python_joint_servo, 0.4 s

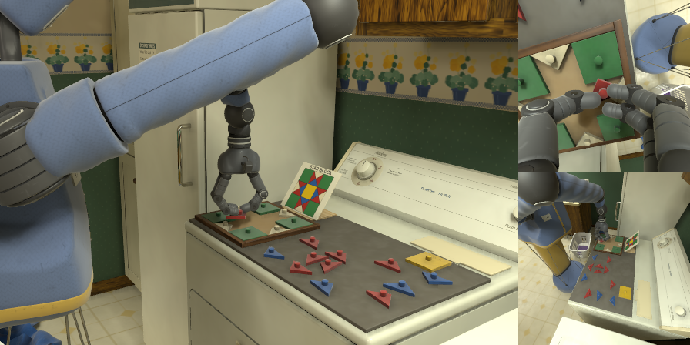R joints 116 9 -106 119 -68 18 23, 557 116 62, -1 -1 -100, -100 6 1, 4, tips 0 -15 159, 15 13 160, -15 9 159. Torso joints 647. Base. Camera 153 -1168 523, 33 91 -25, 94 -33 1
arm.servo_j([2.027, 0.162, -1.844, 2.071, -1.189, 0.308, 0.398])
arm.gripper.move(0.004)
arm.move_thumb(0.000, -0.015, 0.159)
arm.move_index(0.015, 0.013, 0.160)
arm.move_middle(-0.015, 0.009, 0.159)
torso.move(0.647)
base.move(0.000, 0.000, 0.000)

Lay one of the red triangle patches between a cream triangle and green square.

arm.servo_j([1.997, 0.075, -1.823, 2.014, -1.193, 0.299, 0.591])
arm.gripper.move(0.001)
arm.move_thumb(0.000, -0.013, 0.158)
arm.move_index(0.015, 0.010, 0.159)
